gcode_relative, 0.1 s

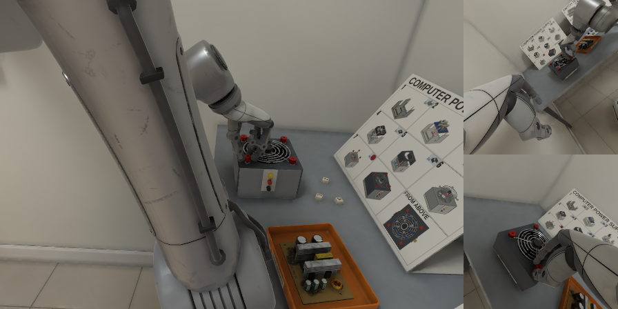R 475 -129 109, 4 -2 -100, 90 -43 4, 9, tips 16 38 134, 26 62 135, 7 64 135, -12 47 60. L 497 256 272, 0 0 -100, -56 83 0, 31, tips 13 -18 134, 16 -84 136, 7 -47 80, -11 -43 71. Base. Camera -1 -447 438, 69 52 -50, 63 -77 7

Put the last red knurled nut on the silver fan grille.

T1 G91 G1 X-0.2 Y0.1 Z0.9 A0.1 B0.0 C1.0 S0.0
T1 M100 (thumb) 1.0 -2.5 0.6
T1 M100 (middle) -0.5 1.2 0.8
T2 G91 G1 X0.0 Y0.0 Z0.0 A0.0 B0.0 C0.0 S31.4
